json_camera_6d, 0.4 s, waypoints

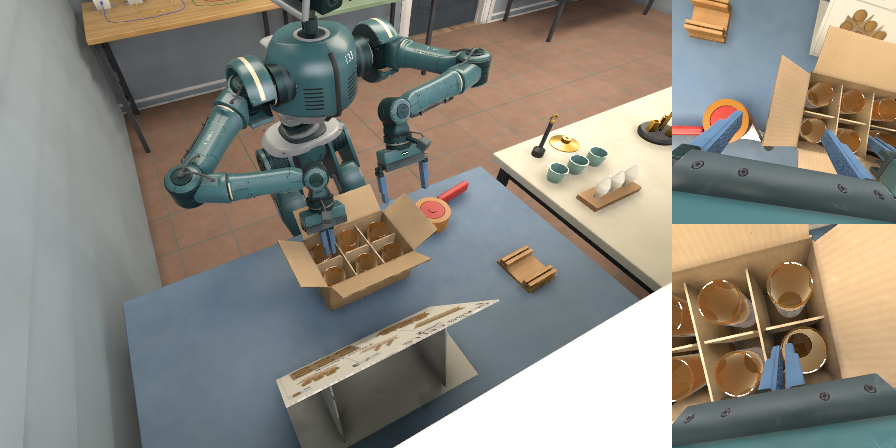R -17 67 1018, 16 88 45, -90 32 -31, 6. L 181 -86 1005, 21 89 41, -90 34 -28, 110. Base. Camera 891, -2 -67 -74
{"right": {"position": [-0.017, 0.067, 1.018], "rotation": [0.414, 0.353, -0.839, -0.896, 0.321, -0.307], "gripper": 0.006}, "left": {"position": [0.181, -0.086, 1.005], "rotation": [0.386, 0.316, -0.867, -0.899, 0.339, -0.277], "gripper": 0.110}, "base": [0.000, 0.000, 0.000]}

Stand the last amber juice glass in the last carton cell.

{"right": {"position": [-0.017, 0.066, 1.017], "rotation": [0.414, 0.353, -0.839, -0.896, 0.321, -0.307], "gripper": 0.021}, "left": {"position": [0.181, -0.086, 1.005], "rotation": [0.386, 0.316, -0.867, -0.899, 0.339, -0.277], "gripper": 0.110}, "base": [0.000, 0.000, 0.000]}
